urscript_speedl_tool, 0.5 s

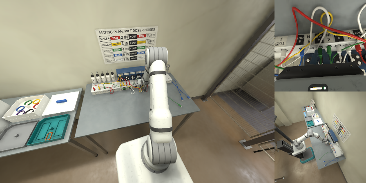R 45 672 775, -15 68 71, -98 0 -21, 13. Base. Head -17 47. Camera 747, 0 73 68, 100 0 0

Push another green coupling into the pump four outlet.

speedl(in_tool([0.016, 0.000, 0.015, 0.00, 0.03, 0.00]), a=5)
rq_move(255)
set_base([0.000, 0.000, 0.000])
set_head([0.00, 0.00])
